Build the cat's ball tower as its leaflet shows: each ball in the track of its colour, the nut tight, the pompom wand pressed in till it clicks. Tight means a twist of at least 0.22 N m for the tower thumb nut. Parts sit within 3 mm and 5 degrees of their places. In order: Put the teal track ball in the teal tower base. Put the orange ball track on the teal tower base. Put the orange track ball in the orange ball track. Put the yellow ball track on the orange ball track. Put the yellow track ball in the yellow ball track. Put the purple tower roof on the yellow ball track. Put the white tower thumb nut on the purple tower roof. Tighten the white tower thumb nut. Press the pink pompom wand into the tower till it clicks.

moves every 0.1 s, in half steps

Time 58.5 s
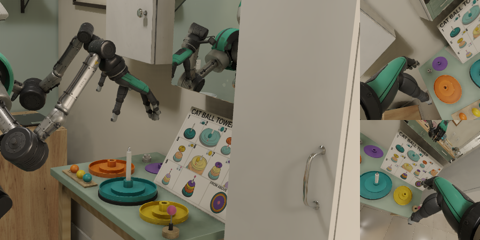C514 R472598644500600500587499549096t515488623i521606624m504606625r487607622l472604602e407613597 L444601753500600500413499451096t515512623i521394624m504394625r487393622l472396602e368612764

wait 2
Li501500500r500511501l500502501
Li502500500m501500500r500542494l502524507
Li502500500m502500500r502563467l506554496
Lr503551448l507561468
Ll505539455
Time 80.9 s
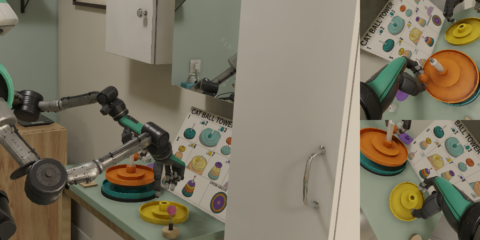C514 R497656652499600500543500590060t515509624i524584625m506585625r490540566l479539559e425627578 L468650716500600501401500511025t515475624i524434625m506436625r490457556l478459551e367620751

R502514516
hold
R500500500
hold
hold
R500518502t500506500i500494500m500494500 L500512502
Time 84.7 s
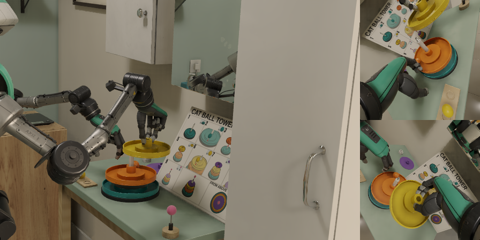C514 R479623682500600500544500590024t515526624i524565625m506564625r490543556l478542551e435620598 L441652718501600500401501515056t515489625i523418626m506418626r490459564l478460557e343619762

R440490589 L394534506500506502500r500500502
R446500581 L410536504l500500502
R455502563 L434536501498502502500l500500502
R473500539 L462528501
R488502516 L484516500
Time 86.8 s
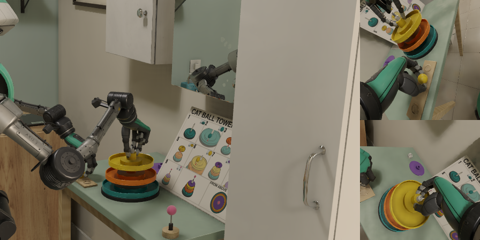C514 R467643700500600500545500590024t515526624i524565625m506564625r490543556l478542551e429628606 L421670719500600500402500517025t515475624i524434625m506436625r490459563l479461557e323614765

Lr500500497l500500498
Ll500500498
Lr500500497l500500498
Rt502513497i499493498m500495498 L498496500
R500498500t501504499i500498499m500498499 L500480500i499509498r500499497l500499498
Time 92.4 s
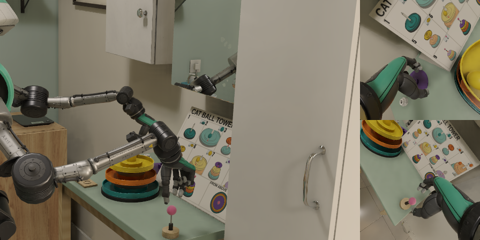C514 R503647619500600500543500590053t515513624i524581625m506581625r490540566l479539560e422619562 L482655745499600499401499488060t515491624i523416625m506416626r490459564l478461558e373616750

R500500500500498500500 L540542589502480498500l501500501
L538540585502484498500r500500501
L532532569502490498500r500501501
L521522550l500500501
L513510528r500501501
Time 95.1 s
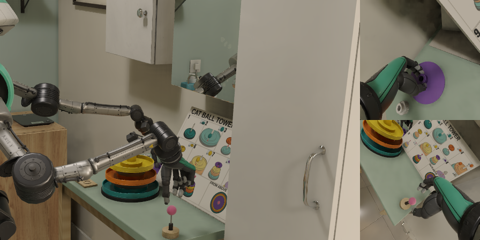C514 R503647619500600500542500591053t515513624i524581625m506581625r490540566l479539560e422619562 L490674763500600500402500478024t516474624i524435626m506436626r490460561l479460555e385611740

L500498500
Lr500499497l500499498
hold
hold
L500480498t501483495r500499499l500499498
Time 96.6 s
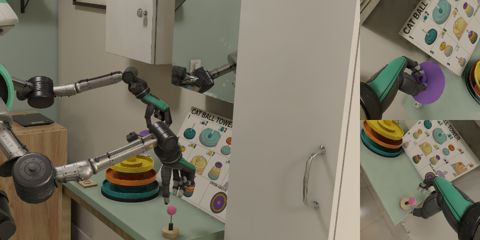C514 R503647619500600500542500591053t515513624i524581625m506581625r490540566l479539560e422619562 L484635747500600500400500493024t516474624i524435626m506436626r490457556l478458551e378607751

L466458407500516500500
L464470403500516500500
L462480401498514502500
L462490399498512502500
L462500397498512502500
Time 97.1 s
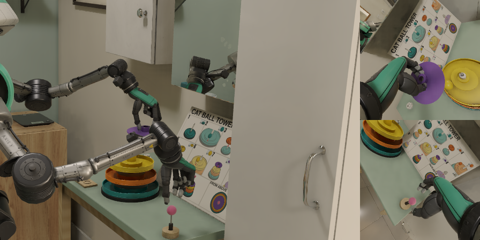C514 R503647619500600500542500591053t515513624i524581625m506581625r490540566l479539560e422619562 L474628723501600500400501506024t516474624i524435626m506436626r490457556l478458551e376610751

L464506397500510502500e504514488
L466504403500508500500
L470502421
L477502445
L487500470
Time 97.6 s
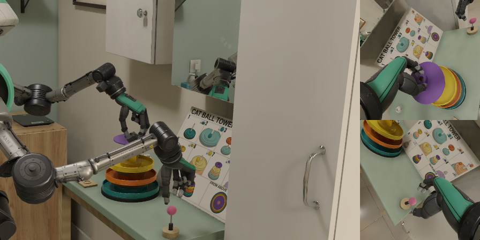C514 R503647619500600500542500591053t515513624i524581625m506581625r490540566l479539560e423619562 L466629701501600501401501511024t516474624i524435626m506436626r490457556l478458551e377614748

L496500490
L500500498498502502500
hold
L500498500
L500498502
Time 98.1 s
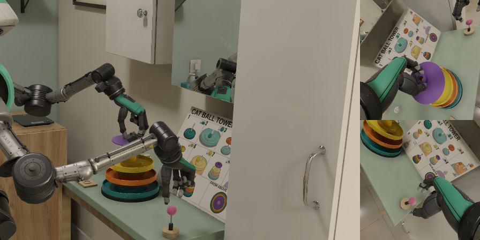C514 R503647619500600500542500591053t515513624i524581625m506581625r490540566l479539560e423619562 L466629700500600500401500512024t516474624i524435626m506436626r490457556l478458551e377614747

L500508502500500498500
L500520504
L500528502500500498500
L500528502
L500528500
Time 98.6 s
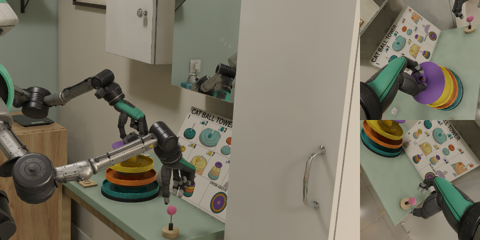C514 R503647619500600500542500591053t515513624i524581625m506581625r490540566l479539560e423619562 L466634700501600500401501512024t516474624i524435626m506436626r490457556l478458551e375616747

L498528500
L498528500
L500522500
L500514500
hold
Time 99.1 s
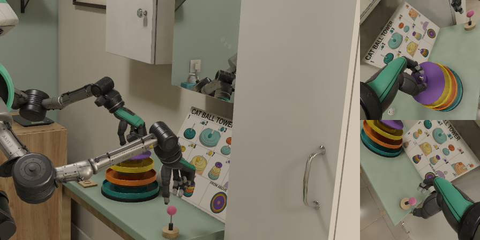C514 R503647619500600500542500591053t515513624i524581625m506581625r490540566l479539560e423619562 L466640700501600500401501512024t516474624i524435626m506436626r490457556l478458551e373618747

hold
hold
L500498500t501491498i499505498m500505498
L500496500t499500500i500501500m500501500
L500492500t500501500i500499500m500499500
L500488502t500501500i500498500m500498500
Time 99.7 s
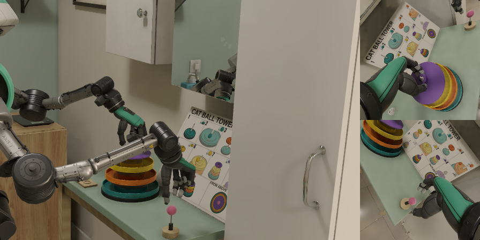C514 R503647619500600500542500591053t515513624i524581625m506581625r490540566l479539560e423619562 L466639700501600500401501512027t516477624i524434626m506434626r490457556l478458551e374618747

L500474504t500501500i500497500m500498500
L500466514t500502500i500497500m500497500
L503478546500498500500t500508500i500491500m500490500r500502504l500501503
L506504584500494500500t500513500i500487500m500485500
L508526606500492500500t500514500i500485500m500484499r500502507l501502506
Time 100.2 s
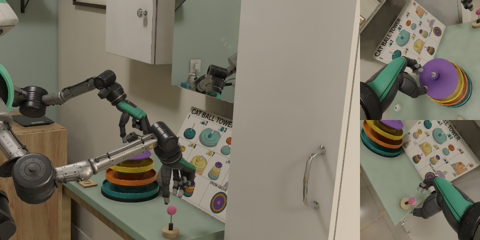C514 R503647619500600500542500591053t515513624i524581625m506581625r490540566l479539560e423619562 L467636712501600500400501509049t515486625i524422626m507422626r490459559l478459553e372616750

L508538610500492500500t500508500l500501503
L508542610500492500500
L508542608500492500500r500500502l500500502
L510540608500490500500r500500502e476492519
L510542608500490500500
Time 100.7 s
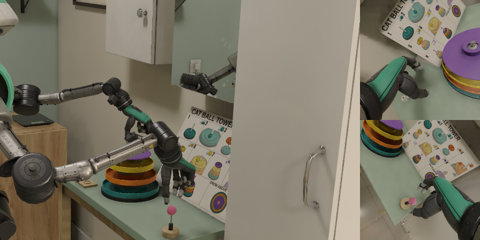C514 R503647619500600500542500591053t515513624i524581625m506581625r490540566l479539560e422619562 L470647740501600499400501502062t515492624i524415626m507414625r490459565l478460558e364616756

L510542608500490500500r500500502l501500502
L508544608500490500500
L508542608502490500500
L508540608502492500500
L510540608502492500500
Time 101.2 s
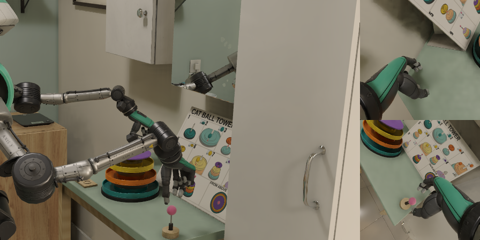C514 R503647619500600500542500591053t515513624i524581625m506581625r490540566l479539560e422619562 L472658767500600500400500494062t515492625i524415626m507414625r490459566l479460559e364614757

L510538604500494498500l500501500
L508532584500496498500
L505522560
L505512532
hold
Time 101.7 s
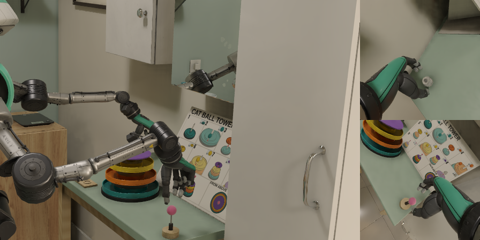C514 R503647619500600500542500591053t515513624i524581625m506581625r490540566l479539560e422619562 L474665784500600499400500491062t515492625i524415626m507414625r490459566l479461559e371611755

L500500502
L500498500
hold
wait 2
L500518498t500497500i499502500m500503500
L500538500t500492500i499508500m500508500
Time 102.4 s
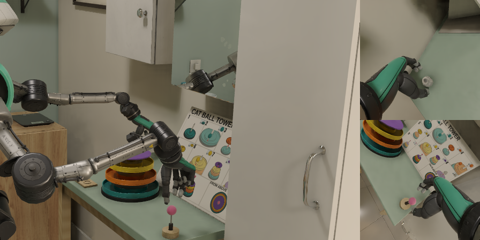C514 R503647619500600500542500591053t515513624i524581625m506581625r490540566l479539560e422619562 L474667784501600500400500491060t516490625i524416626m507416625r490459566l479461559e371611754

L498546500t500488500i500511500m500512500
L498538500t499489500i500511500m500512500
L500524500t500490500i500512500m500512500
L500510500t500490500m500510500
Lt500492500i500507500m500505500
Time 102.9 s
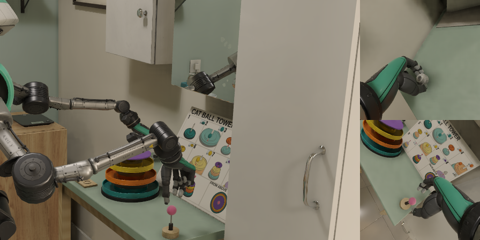C514 R503647619500600500542500591053t515513624i524581625m506581625r490540566l479539560e422619562 L474674784501600500400500491029t515476625i524432626m507432626r490459566l479461559e373613752

Lt500499499i500502499m500501499
Lt500492497i499505498m500504498r500500498l500499499
Lt501485496i499507498m499507497r500500497l501500497
Lt501483495i499507498m499508497
Lt501486497r500500497l501500497
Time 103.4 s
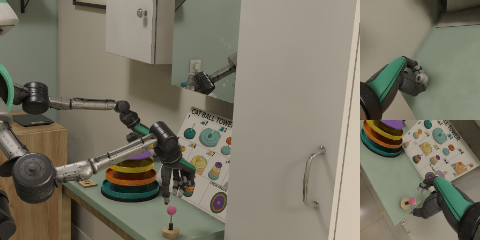C514 R503647619500600500542500591053t515513624i524581625m506581625r490540566l479539560e422619562 L474674784500600500400500491026t515474624i524434625m506432625r490460564l479461557e373613752

L500496500m500508498r500500497
L498478496l500500498
L498456490500498500500r500500497l500500498
L495442466500484500500
L495440440500470500500t501485496i499507498m500508497r499500497l500499498
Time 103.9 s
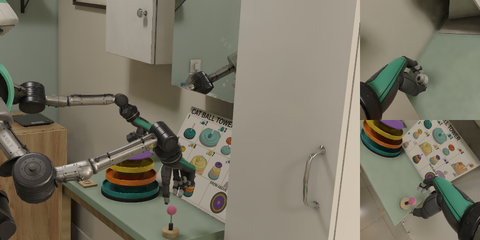C514 R503647619500600500542500591053t515513624i524581625m506581625r490540566l479539560e422619562 L473665779501600500401501484026t515475624i523434625m506433625r491460559l479461554e369613754

L492448428500462500500t501484496i499508498m500509497r499499497l500499498e466508517
L494456430500460500500
L495464434500460502500l500499499
L495468438498460502500
L495468440498460500500r500499499l500499499
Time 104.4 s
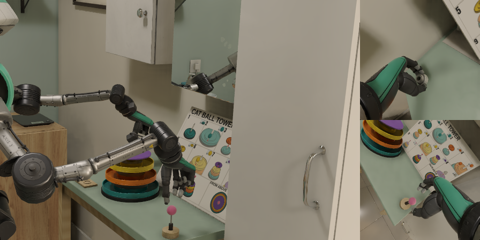C514 R503647619500600500542500591053t515513624i524581625m506581625r490540566l479539560e422619562 L471655763501600500413500452026t515475624i524434625m506433625r490459557l478459551e365616756

L495470442500460500500
L495470444500460502500
L497470444500460502500r500498499
L497472446500458502500
L495472446500460502500
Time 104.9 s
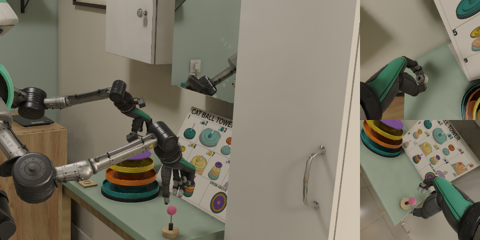C514 R503647619500600500542500591053t515513624i524581625m506581625r490540566l479539560e422619562 L470647749501600500435501424026t515475624i524434625m506433625r490457556l478459551e371617750

L495472446500460502500
L495470446500460502500
L495472444500460502500
L497470444500460502500e545486459
L497472444498460502500e547482457
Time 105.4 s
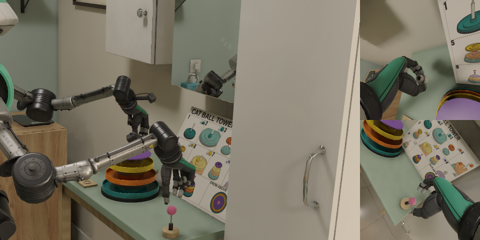C514 R503647619500600500542500591053t515513624i524581625m506581625r490540566l479539560e422619562 L469640735500600500465500406026t515475624i524434625m506433625r490457556l478459551e381616740

L499468440498462500500e548444487
L497470440500464500500e548390519
L493470452500464502500e545364525
L491470452498462502500e544368501
L491468442498462502500e543382473
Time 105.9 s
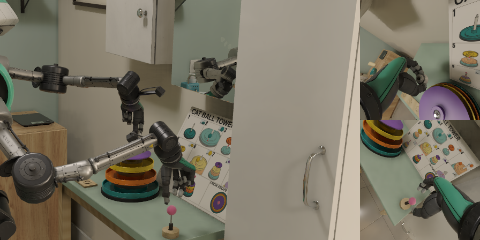C514 R503647619500600500542500591053t515513624i524581625m506581625r490540566l479539560e422619562 L468633721501600500497500400026t515475624i524434625m506433625r490457556l478459551e393593740

L492466428498460502500e541394449
L492468414498462502500e538410429
L492480418498472502500e530436431
L493496436e519462450
L495506460498496500500e509480472
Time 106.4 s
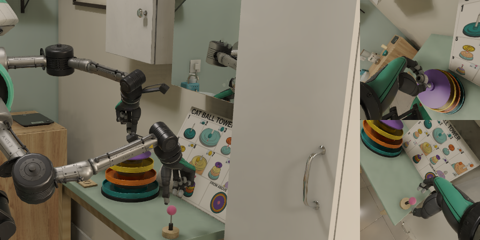C514 R503647619500600500542500591053t515513624i524581625m506581625r490540566l479539560e422619562 L466629703500600500520500402026t515475624i524434625m506433625r490457556l478459551e401573726

L498506478e504484484
L500502490e504492490
Le502490494
L500500498
hold
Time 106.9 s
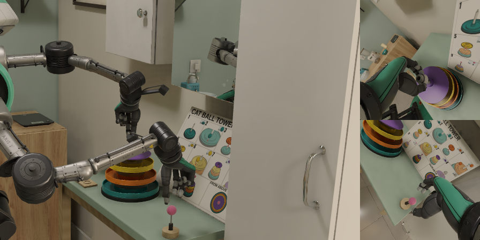C514 R503647619500600500542500591053t515513624i524581625m506581625r490540566l479539560e422619562 L466629701500600500521500402026t515475624i524434625m506433625r490457556l478459551e402571723

L498500500
hold
hold
L502504498500500504500
L504514498500500508500
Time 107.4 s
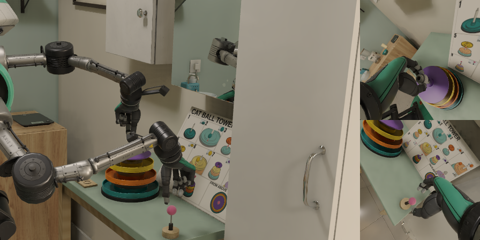C514 R503647619500600500542500591053t515513624i524581625m506581625r490540566l479539560e422619562 L466630700498600500520500402026t515475624i524434625m506433625r490457556l478459551e402571723

L504520498500500508500
L502520500e506526492
L500518500
L498516500500500500500
L500510500
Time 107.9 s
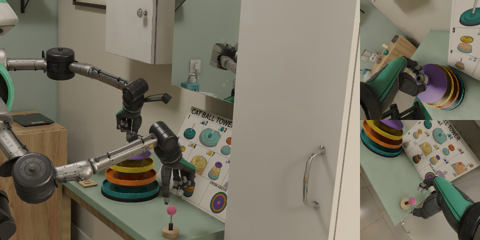C514 R503647619500600500542500591053t515513624i524581625m506581625r490540566l479539560e422619562 L466635700495600500520501402026t515475624i524434625m506433625r490457556l478459551e403576721

L500506500
Li499506499m500509497
hold
hold
L498500500500510496500t500486497i499505499m500507497e496486512
L496500500500526492500t500487497e489474532
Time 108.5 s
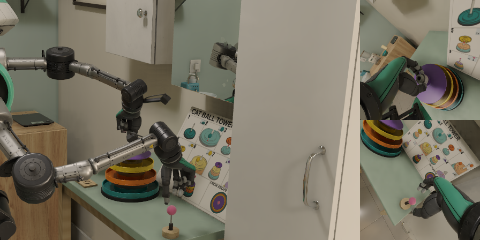C514 R503647619500600500542500591053t515513624i524581625m506581625r490540566l479539560e422619562 L466635700497600501516501401026t516475624i524434625m507434625r490457556l478459551e403575721

L496502500498556492500t500488497i499504499
L498502500498592496500t499489497m500506498e468464575
L498502500498616500500
L498502500500624502500t498490498i500503499m500505499
L498502500500624502500
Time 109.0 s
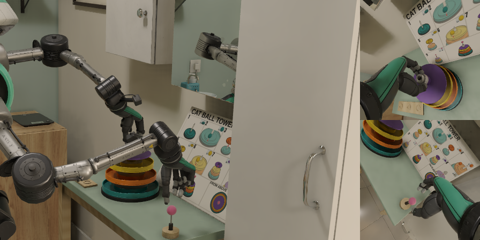C514 R503647619500600500542500591053t515513624i524581625m506581625r490540566l479539560e422619562 L466635700500600501435500424027t516476624i524434625m507434624r490457556l478459551e394567740

L498502500500624502500
L496502500498622502500e432504580
L496502500498618502500
L496504500498610500500t498491498e449512549
L496504500498598500500
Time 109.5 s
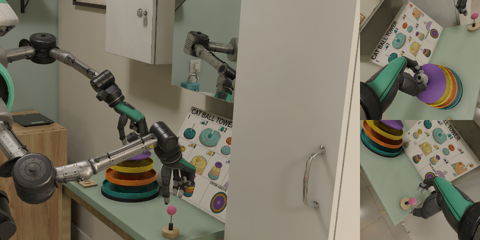C514 R503647619500600500542500591053t515513624i524581625m506581625r490540566l479539560e423619562 L466635700500600501401500515027t515475624i524433625m507432625r490457556l478459551e379568757

L496502502498588500500
L496502502498584502500t499492498
L498504502498584502500
R498498500 L498502502498584502500e514568492
L498502502500590502500e527584475
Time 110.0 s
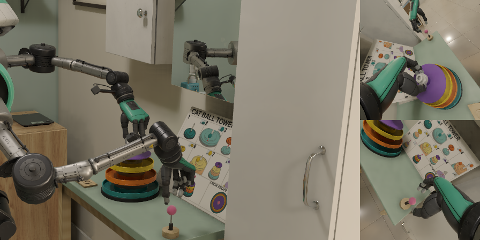C514 R503647619500600500542500591053t515513624i524581625m506581625r490540566l479539560e423619562 L466635700500600501437500578027t515475624i524433625m507432625r490457556l478459551e378578759

L498504502500604502500
L496502502498596502500
L496502502498558502500
L498502502
hold
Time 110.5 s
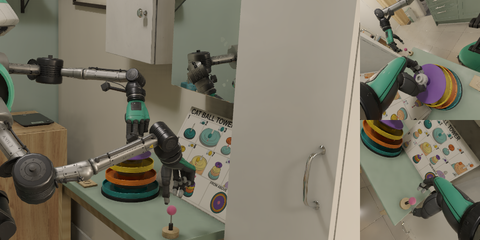C514 R503647619500600500542500591053t515513624i524581625m506581625r490540566l479539560e422619562 L466635700500600499485501599027t514475624i524434625m507432625r490457556l478459551e386587751

L498502502500500500500
hold
hold
L500500500500500500500t501491498
hold
hold
hold
L500500500500500500500
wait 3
